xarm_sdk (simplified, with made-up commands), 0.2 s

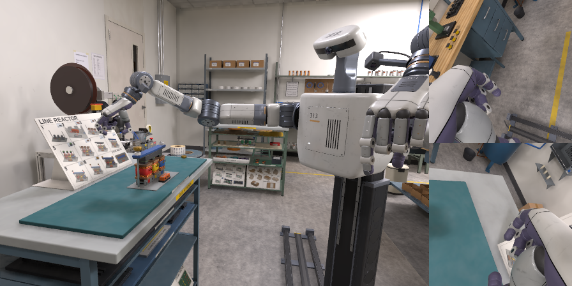R 738 -405 1073, 0 0 -100, 100 0 0, 31, tips 16 15 107, 16 78 108, 6 43 74, -10 40 66, -21 39 59. L 470 370 1124, 0 0 -100, -100 0 0, 45, tips 15 -6 124, 15 -88 126, 7 -44 74, -10 -40 66, -21 -39 60. Base. Camera 905 588 1223, -50 -85 -18, -87 50 2
right.set_servo_cartesian([738.0, -404.7, 1073.1, -180.0, 0.3, 89.8])
right.set_gripper_position(271)
right.move_thumb(15.9, 15.1, 107.3)
right.move_index(15.8, 78.4, 107.7)
right.move_middle(6.4, 43.1, 74.4)
right.move_ring(-9.5, 40.0, 65.6)
right.move_little(-21.2, 38.9, 59.2)
left.set_servo_cartesian([469.9, 370.2, 1124.1, -179.9, 0.1, -90.1])
left.set_gripper_position(397)
left.move_thumb(15.0, -6.0, 124.1)
left.move_index(14.7, -87.6, 125.6)
left.move_middle(6.6, -44.0, 74.3)
left.move_ring(-9.7, -40.2, 65.7)
left.move_little(-20.9, -38.9, 59.6)
base.move(0.0, 0.0, 0.0)

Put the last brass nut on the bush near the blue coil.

right.set_gripper_position(272)
right.move_thumb(15.1, 14.7, 107.2)
right.move_index(15.2, 78.6, 107.9)
right.move_middle(6.4, 43.1, 73.7)
right.move_ring(-9.5, 40.0, 65.7)
right.move_little(-21.0, 38.9, 59.2)
left.set_servo_cartesian([469.9, 370.3, 1124.0, -180.0, 0.1, -90.1])
left.move_thumb(15.1, -5.8, 124.2)
left.move_index(14.8, -88.3, 125.5)
left.move_middle(6.7, -44.0, 74.0)
left.move_ring(-9.7, -40.2, 65.8)
left.move_little(-20.7, -38.9, 59.4)
base.move(0.1, 0.2, 0.0)
